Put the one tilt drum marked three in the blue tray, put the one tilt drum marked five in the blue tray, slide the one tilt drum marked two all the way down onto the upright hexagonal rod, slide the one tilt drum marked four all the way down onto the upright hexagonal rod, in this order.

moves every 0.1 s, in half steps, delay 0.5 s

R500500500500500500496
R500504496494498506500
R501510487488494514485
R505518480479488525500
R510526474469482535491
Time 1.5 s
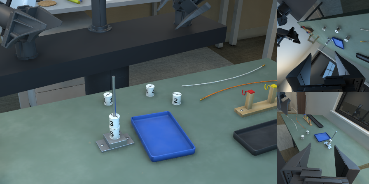C530 R447584468588534466471480406075 L518592514443540428573565478075

R513532468463478541500
R515532465456474544496
R515530461454474545500
R516530459451472546500
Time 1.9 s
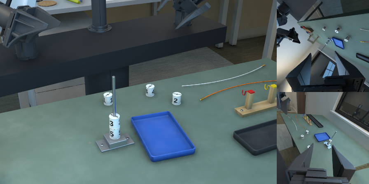C530 R447584468588535467472479406060 L518592514443540428573565478075

R515530458449470545500
R515530458450470543500
R514530455450470543500
R515530458449468542500
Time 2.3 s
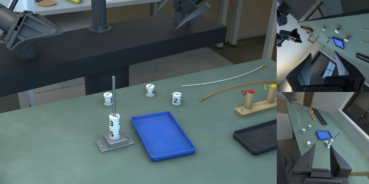C530 R450588467586543472487467407047 L518592514443540428573565478075

R516530456450468540500
R516530456450468540500
R517530454448468539500
R517530454449468538500
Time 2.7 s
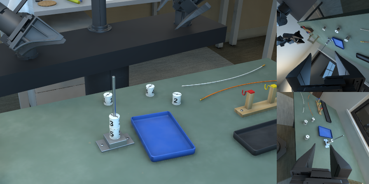C530 R453592464582553477507451413047 L518592514443540428573565478075

R516528452449468538500
R517528450449468538500
R517526450448466535500
R520526449448466535500
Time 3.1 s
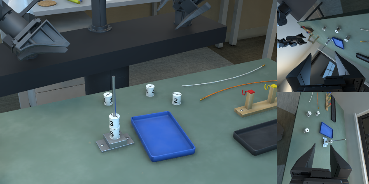C530 R456596461576561480528440425047 L518592514443540428573565478075

R518526448448466535500
R518526448448466535500
R519524446447466532500
R519522446449466533500
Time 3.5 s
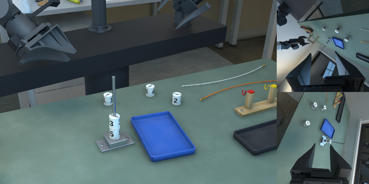C530 R459601458570569480548434443047 L518592514443540428573565478075

R521522447450466531500
R521522447450466531500
R522522448448466530500
R522522448448466530500
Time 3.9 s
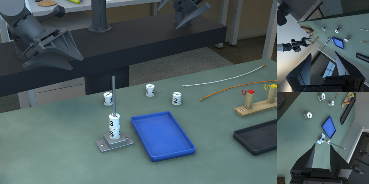C530 R462605454564574478565433465047 L518592514443540428573565478075

R523520447448466530500
R524518445448464530500
R525516443448464530500
R528516442447464529500
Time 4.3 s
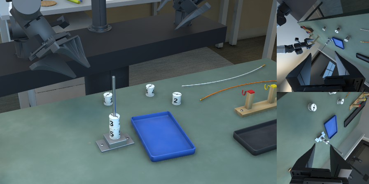C530 R465608450558577474577438489047 L518592514443540428573565478075

R529516445447464529500
R530516443447464529500
R527522449448464530500
R521530455450464531500
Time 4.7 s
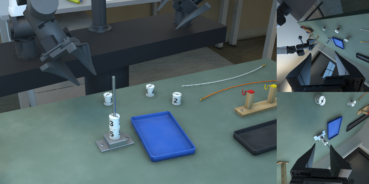C530 R468612447553579469585448511047 L518592514443540428573565478075

R520532456450464531500
R521532459451464530500
R521532463455466527500
R518534469460470526500
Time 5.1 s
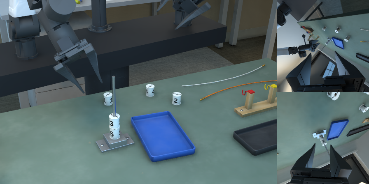C530 R471616443548579463587463534047 L518592514443540428573565478075

R514532476468476523500
R513528482473480519500
R508522486
R505518491485490510500
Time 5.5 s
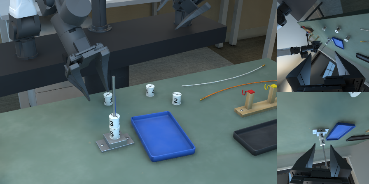C530 R475620439546577455583482553047 L518592514443540428573565478075

hold
hold
hold
R498516503
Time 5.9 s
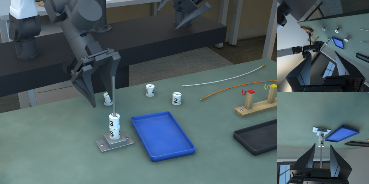C530 R477623436544574450577496563047 L518592514443540428573565478075

hold
hold
hold
hold
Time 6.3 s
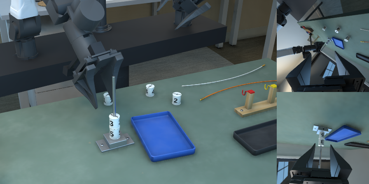C530 R478623435545573448576500565047 L518592514443540428573565478075

hold
R505514491494496499500
R513512477489494491500
R524516461480492486500
R533522450476490482500
R535530446474488481500
R530534448473490482500
R522532457478492485500
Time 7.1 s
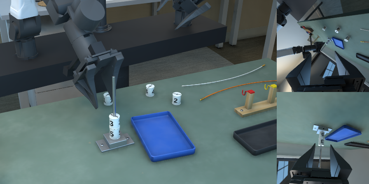C530 R478623435545572447576501565047 L518592514443540428573565478075

R516526468482492487493
R514518476
R508512482490494494491
R504508489493496496500
